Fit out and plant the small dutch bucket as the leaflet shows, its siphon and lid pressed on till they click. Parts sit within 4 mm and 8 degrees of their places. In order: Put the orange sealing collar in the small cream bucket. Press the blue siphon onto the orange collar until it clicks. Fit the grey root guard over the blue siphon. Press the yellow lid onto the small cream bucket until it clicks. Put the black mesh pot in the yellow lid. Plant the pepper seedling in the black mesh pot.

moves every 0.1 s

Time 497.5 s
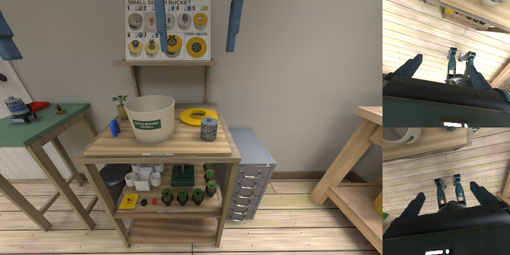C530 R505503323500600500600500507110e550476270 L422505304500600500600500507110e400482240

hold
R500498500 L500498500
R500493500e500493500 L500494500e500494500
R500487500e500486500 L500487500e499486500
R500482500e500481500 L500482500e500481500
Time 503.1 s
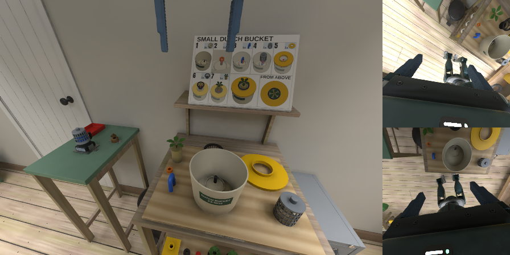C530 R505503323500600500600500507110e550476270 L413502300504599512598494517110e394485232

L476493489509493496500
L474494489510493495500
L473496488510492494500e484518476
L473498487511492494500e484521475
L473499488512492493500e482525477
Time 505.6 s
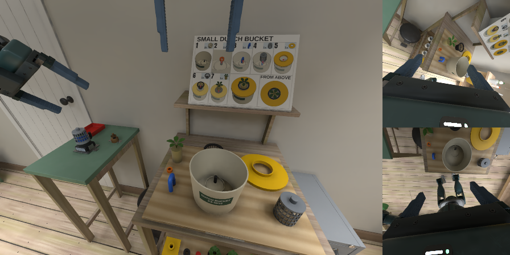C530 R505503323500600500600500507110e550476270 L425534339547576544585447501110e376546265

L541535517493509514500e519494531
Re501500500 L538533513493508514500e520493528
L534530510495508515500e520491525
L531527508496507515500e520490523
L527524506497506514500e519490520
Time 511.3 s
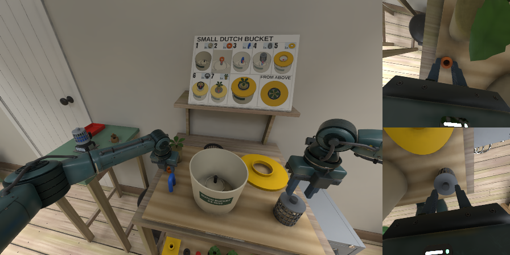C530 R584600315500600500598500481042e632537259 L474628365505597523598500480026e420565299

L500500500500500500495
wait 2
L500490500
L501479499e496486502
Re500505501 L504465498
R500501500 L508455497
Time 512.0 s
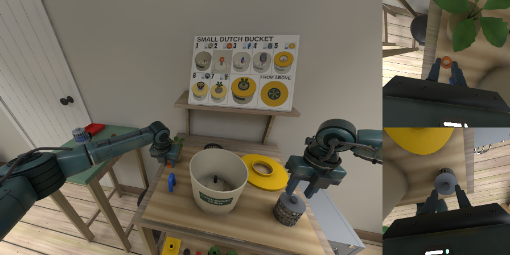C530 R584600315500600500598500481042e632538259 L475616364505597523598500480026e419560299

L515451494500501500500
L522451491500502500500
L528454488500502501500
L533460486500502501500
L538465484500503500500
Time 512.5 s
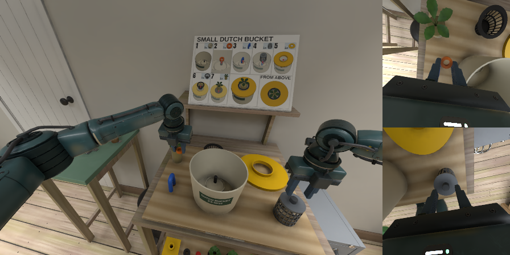C530 R584600315500600500598500481042e632538259 L490591358505597523597500477026e425549303

L542472482500503500500e526483506
L546484480500503500500e531487505
L548497479500503500500
R500500500 L544516484500504499500
L539532489500504499500
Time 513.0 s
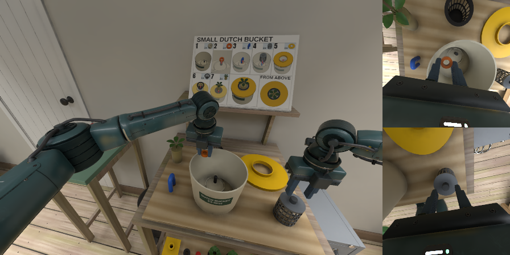C530 R584600315500600500598500481042e632538259 L515590348507597523596500470026e442546305

L533543496500504499500
L527545501501503500500
L517540503501502500500
L510531503e510513497
L504520502e503507498
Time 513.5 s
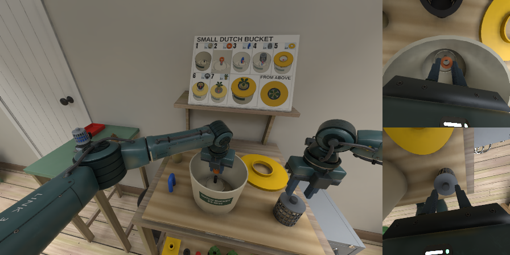C530 R584600315500600500598500481042e632538259 L526611349508597523594500467026e454556304

L501511500
hold
L500501500
hold
L500500500
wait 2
L499505500499501500500
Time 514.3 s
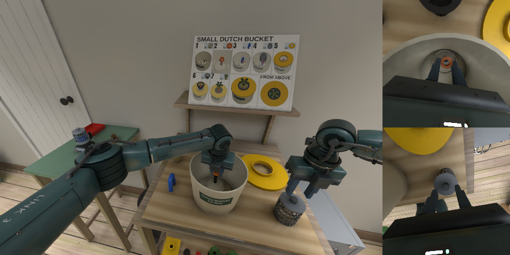C530 R584600315500600500598500481042e632538259 L526613349508597523594500467026e454557304

L499511500
L500514500
L500514500
L500514500
L500514500
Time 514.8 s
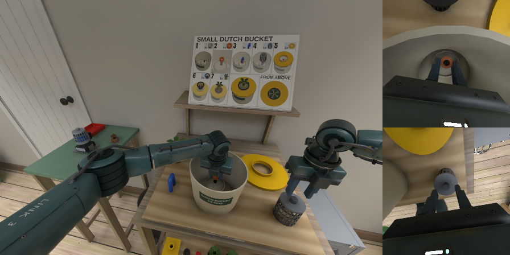C530 R584600315500600500598500481042e632538259 L525620349508597522594500466026e455561303

L500514500
L500513500
L500512500
L500509500
L500505500
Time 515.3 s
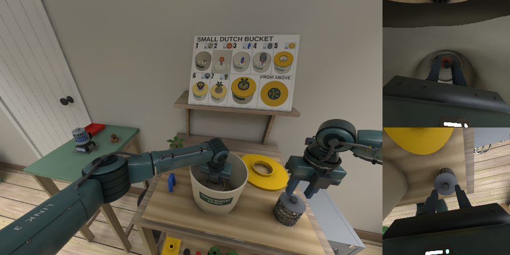C530 R584600315500600500598500481042e632538259 L525627349508597522594500466026e455565302

hold
hold
L501500500500500500510
L501500500500500500508
L500500500
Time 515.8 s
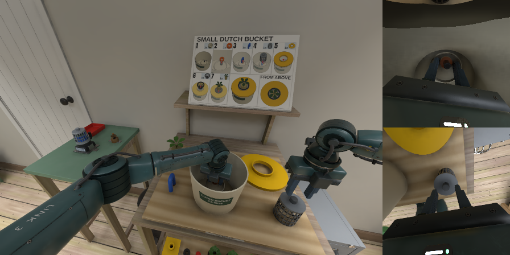C530 R584600315500600500598500481042e632538259 L526627349508597522594500466034e456565302

hold
hold
hold
L500495500
L500486500
L499473500e495484504
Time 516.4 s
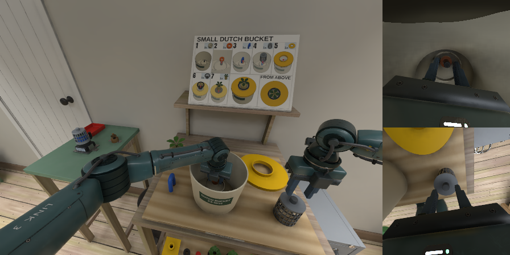C530 R584600315500600500598500481042e632538259 L526624349508597522594500466034e455563302

L498461499e495477506
L495453497
L490451494500499500500
L483452492499498500500
L476455489499497500500
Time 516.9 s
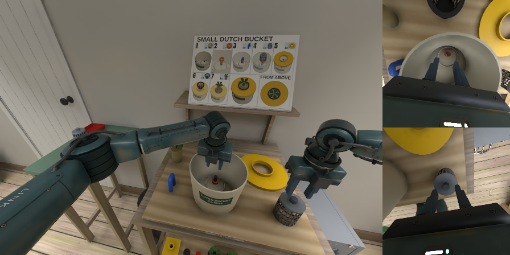C530 R584600315500600500598500481042e632538259 L521599346508597522595500467034e448551305

L469462490499497500500
L461469493499496501500e464483499
L454480497499496501500
L450492501499496501500
L450506502498496500500
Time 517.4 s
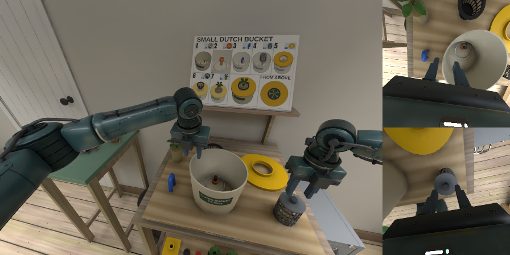C530 R584600315500600500598500481042e632538259 L499585343506597522597500474034e427545304

L455520500498496500500
L464532499499497500500
L473539499499497501500e478518490
L483537499e487515493
L493529502500499500500e494512496
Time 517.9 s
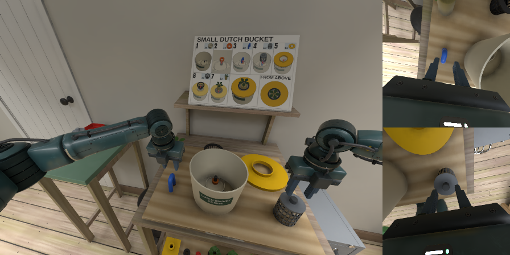C530 R584600315500600500598500481042e632538259 L481601343504598520598500480034e412554298

L498521503
L500512502
L501506501
hold
hold
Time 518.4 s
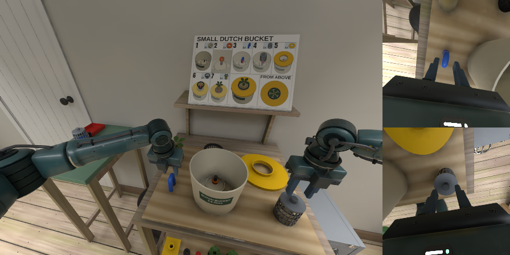C530 R584600315500600500598500481042e632538259 L480607344504598521598500480034e412556297

hold
L500500500
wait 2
L500507501500499500500
L500514503500498500496
L500519504
L500521504
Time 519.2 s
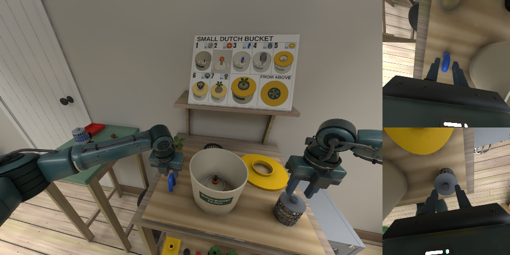C530 R584600315500600500598500481042e632538259 L480614345504598520598500482030e413559297

L501518504
L501512502
L500506501
hold
hold
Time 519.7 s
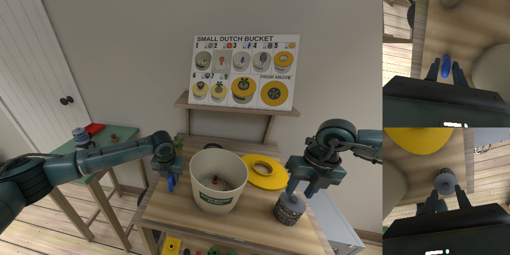C530 R584600315500600500598500481042e632538259 L480618346504598521598500482030e414562297

L500500500500500500478
hold
hold
hold
hold
hold
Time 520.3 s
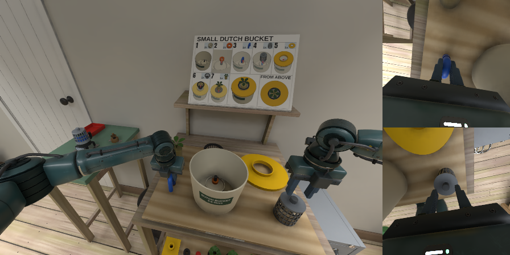C530 R584600315500600500598500481042e632538259 L480618346504598521598500482016e414562297

L500491500
L500479500
L503466501
L506456500e504475506
L512451500499501501500
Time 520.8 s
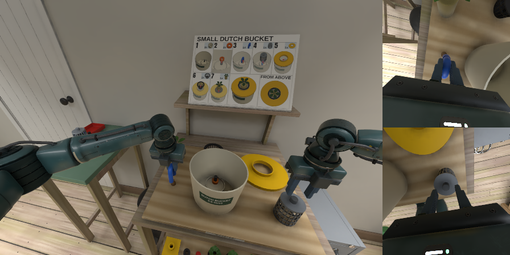C530 R584600315500600500598500481042e632538259 L482602346504598521598500482016e414555299

L517450500499502501500
L522452499
L526454499500501500500
L531462499
L535473498
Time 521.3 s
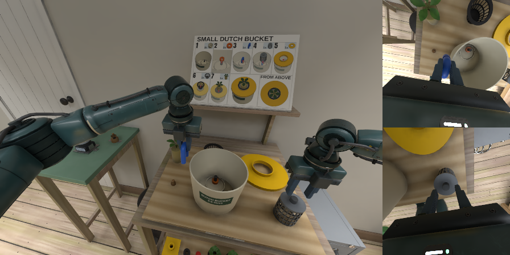C530 R584600315500600500598500481042e632538259 L497578346504598519598500479016e427542303

L538494499
L538514500
L537530501501499500500e530511502
L535538503e530514501
L532541504500499499500e529518499
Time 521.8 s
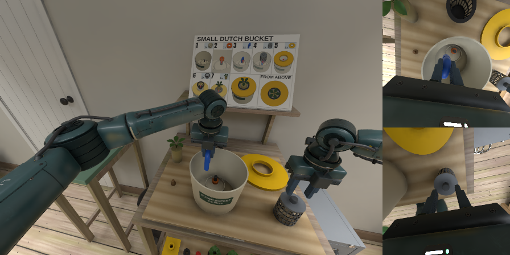C530 R584600315500600500598500481042e632538259 L517590346503598520598501481016e446544305

L529542505500498499500e530519498
L522536505
L514528503
L506517502
L501510500
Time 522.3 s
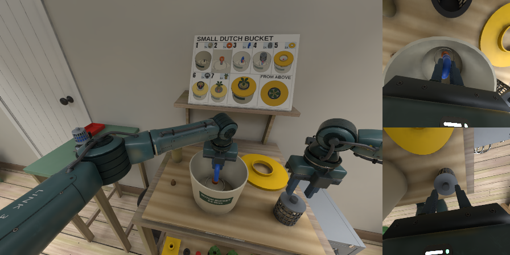C530 R584599315500600500598500481042e632538259 L526605348503598520598500482016e457552304

L500504500
hold
hold
L499500500
hold
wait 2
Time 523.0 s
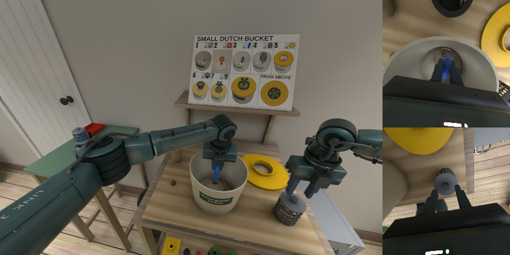C530 R584600315500600500598500481042e632538259 L525606348504598520598500482016e457553304

L500504498500499500500
L499509497500498500500
L499512498
L499513500
L500513500
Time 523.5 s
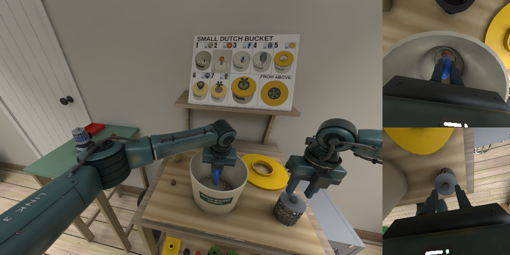C530 R584599315500600500598500481042e632538259 L525610348503598520599500484016e456555304

L500517500500500500500
L500523501
L500528501
L500533501
L500535502
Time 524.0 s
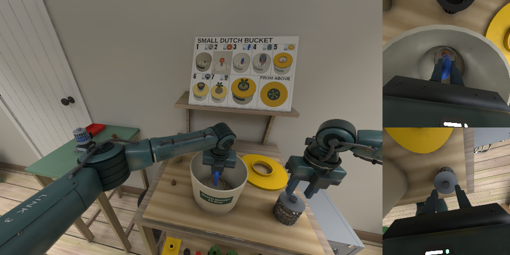C530 R584599316500600501598500481042e633538260 L526612348504597523599500484018e456557305

L500532504
hold
hold
hold
L500519501
L500522501
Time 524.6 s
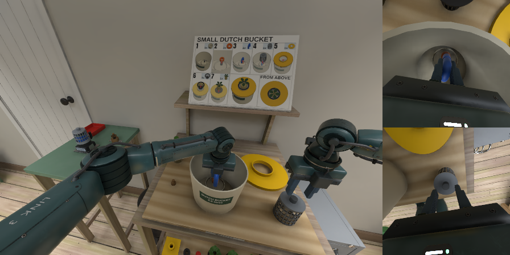C530 R584599315500600500598500481042e632538259 L526616348504598521599500484017e457559304

L499524501
L499527501
hold
hold
L499517501497500501500
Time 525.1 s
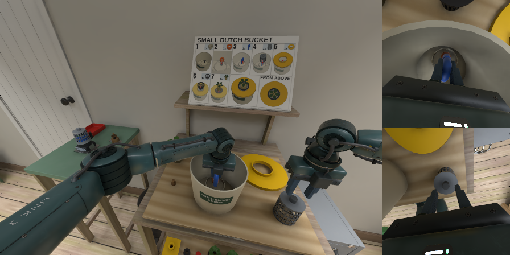C530 R584599316500600500598500481042e633538260 L526616349504597522599500484017e457559304

L499507502495500502500e505498499
L500502502494500502500e509495499
L500497502495500501500
L500496500497500501500
hold
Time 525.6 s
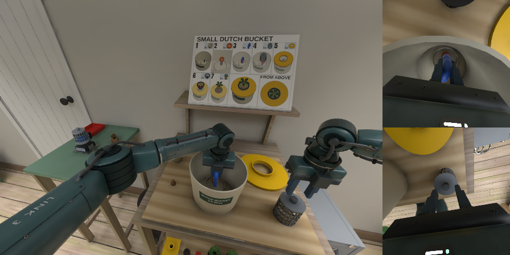C530 R584600315500600500598500481042e632538259 L525616348502599513599500484017e460558303

L500500500
hold
hold
L500503500
L500506500
L500508500
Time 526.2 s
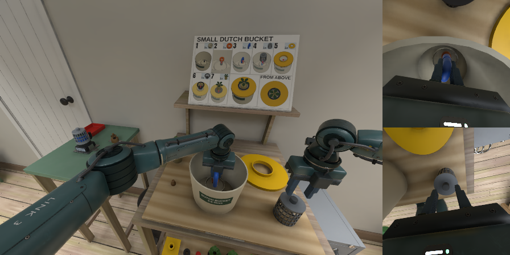C530 R584600315500600500598500481042e632538259 L525617348502599513599501484017e460558302

L500509500
L500508500
L500507501
L499510501
L499513501
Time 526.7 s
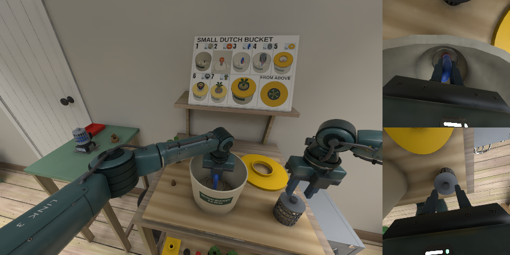C530 R584600315500600500598500481042e632538259 L525619348502599514599501484017e461560303

hold
hold
hold
L499507500
L500502499
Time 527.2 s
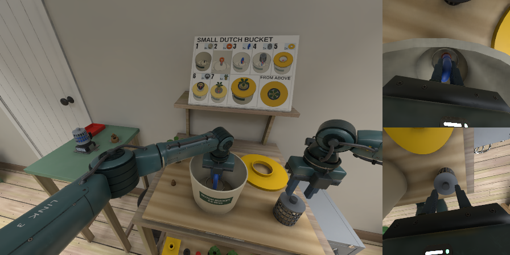C530 R584600315500600500598500481042e632538259 L525619348502599513599500483017e461560302

L500500499
L500499499
hold
hold
hold
L500498500
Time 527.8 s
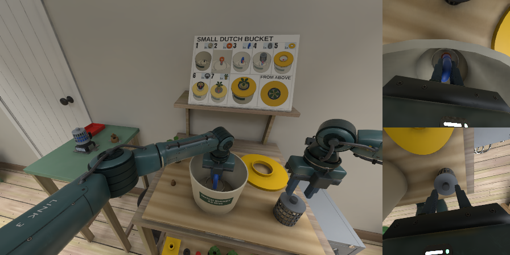C530 R584600315500600500598500481042e632538258 L525619348502599513599501484017e460560302

L500497500
hold
hold
hold
R499509499500500500492 L500500500
R498518499 L500502500499500500515
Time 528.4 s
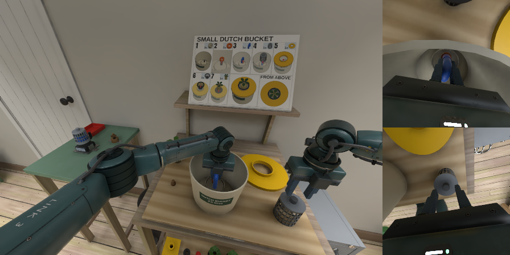C530 R584601315500600500598500481038e632538259 L525619348502599514599501484017e460560302

R499519499
R500515499 L500501499
R500508500
R500503500
hold
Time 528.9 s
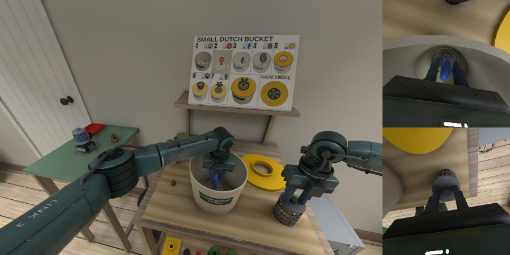C530 R583608315500600500598500481034e632539260 L525619348502599513599501484032e461560302

R500500500500501500480
hold
R500500500500500500500
hold
L500499500
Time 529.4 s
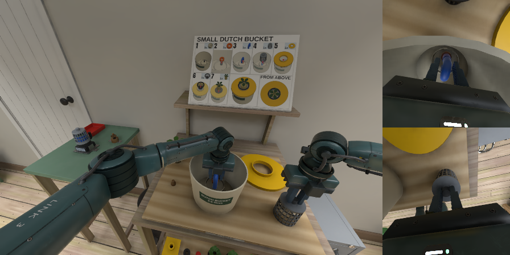C530 R583608315500600500598500481019e632539260 L525619348502599513599501484032e461560302

R500500500500500500493 L500491500
R500500500500500500504 L500481500
L500468500
L498458500501500500500e493475504
L492452500502500499500
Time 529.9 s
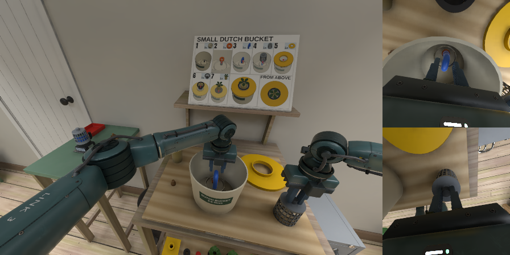C530 R583608315500600500598500481018e632539260 L525606348502599514599500484032e459553304

L485454499503500499500
L475460499505500499500
L466467499508500499500
L458477500509500499500
L453486501510500498500
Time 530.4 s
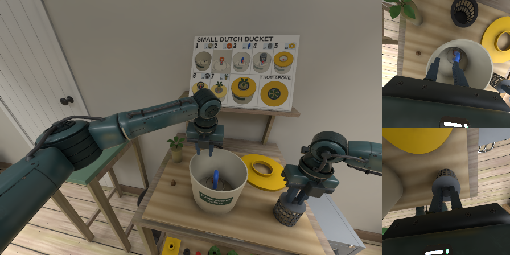C530 R583608315500600500598500481018e632539260 L510585347504597526599500484032e439544305

L450494503510500498500e443500491
L451499505509501499500e446502487
L450500506510501499500e448503484
L451501505510501498500e450505479
L451501504510500498500
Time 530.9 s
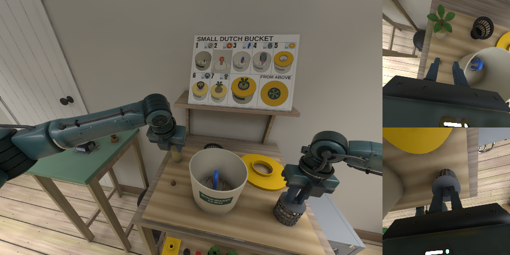C530 R583607315500600500598500481018e632539260 L482583350508589545598500483032e409545297

L454501504509500499500
L465500504507500499500
L477501502505500499500
L489500501
L496500501
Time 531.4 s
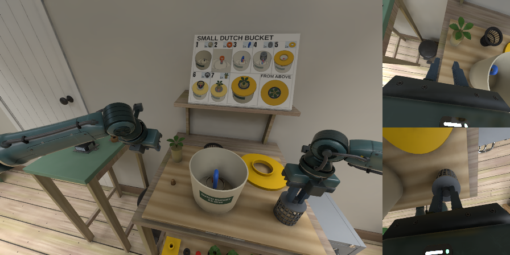C530 R583607315500600500598500481018e632539259 L465583351510583555598500482032e394547287

hold
hold
R499491501
R497479502
R488468505
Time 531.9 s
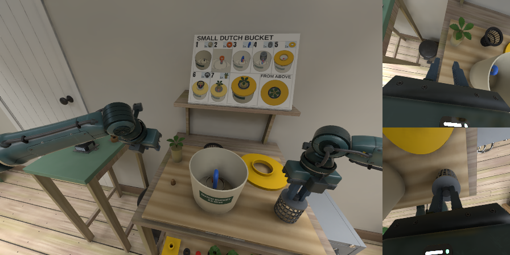C530 R583602315500600500598500481018e632539259 L465583351509583555598500483032e394547287

R480460510
R475456513
R473454514e484473526
R473454515
R472455515
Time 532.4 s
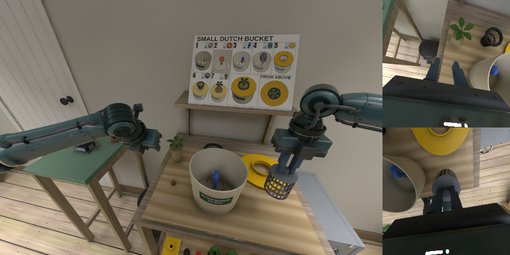C530 R570579322500600500598500481018e625527272 L465583351509583555598500483032e394548287

R468460516
R462465517
R456478518e466476529
R452491519e463481530
R452505521e461490531
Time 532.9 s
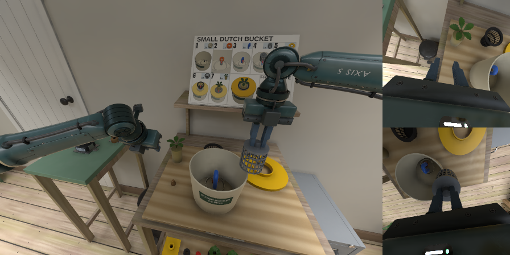C530 R547564332501600500598499480018e607515288 L465584351509583555598500483032e394548287

R454517522500499501500e462498529
R460529523
R468535522
R478535517
R488530511
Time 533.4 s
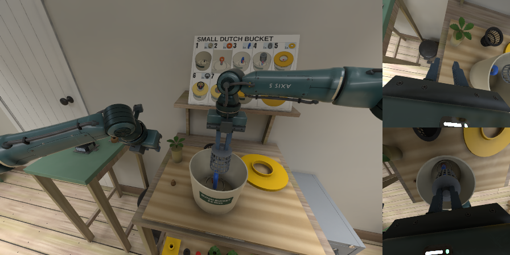C530 R528578343500600499598500481018e589518302 L465584351509583555598500483032e394548287

R496520506
R499511501
R501505500
R501502500
hold
